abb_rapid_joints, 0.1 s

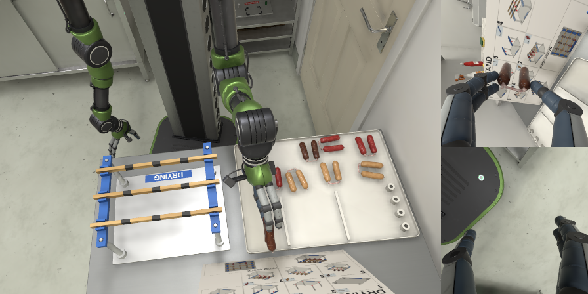R joints 38 -4 28 -1 -54 -1, 146 -272 483, 14 -10 -99, 81 -57 17, 126, tips 0 -75 146, 12 74 147, -12 74 147. L joints 20 10 117 2 -111 7, 591 409 1045, 76 33 -56, -49 -28 -82, 52, tips 0 35 146, 12 -34 147, -12 -33 147. Torso joints 677. Base. Camera 845 383 1820, -48 -13 -87, -16 98 -6
T_ROB_R: MoveAbsJ [37.7,-4.4,28.5,-1.5,-54.3,-1.5], vmax, fine, tool0;
T_ROB_R: g_MoveTo 126.1;
T_ROB_R: Set_thumb [0.0,-74.9,145.6];
T_ROB_R: Set_index [11.5,73.7,146.7];
T_ROB_R: Set_middle [-11.5,73.7,146.7];
T_ROB_L: MoveAbsJ [19.8,9.9,116.8,1.5,-110.8,6.7], vmax, fine, tool0;
T_ROB_L: g_MoveTo 51.7;
T_ROB_L: Set_thumb [0.0,35.2,145.7];
T_ROB_L: Set_index [11.5,-34.4,147.1];
T_ROB_L: Set_middle [-11.5,-32.8,146.7];
Set_torso [676.9];
Set_base [0.0,0.0,0.0];

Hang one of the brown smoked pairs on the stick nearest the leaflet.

T_ROB_R: Set_thumb [0.0,-74.8,145.6];
T_ROB_R: Set_index [11.5,73.6,146.8];
T_ROB_R: Set_middle [-11.5,73.6,146.8];
T_ROB_L: MoveAbsJ [14.8,8.5,118.8,-12.7,-110.8,-11.7], vmax, fine, tool0;
T_ROB_L: g_MoveTo 49.8;
T_ROB_L: Set_thumb [0.0,34.2,145.4];
T_ROB_L: Set_index [11.5,-32.7,146.9];
T_ROB_L: Set_middle [-11.5,-32.6,146.7];
Set_base [0.0,0.1,0.0];
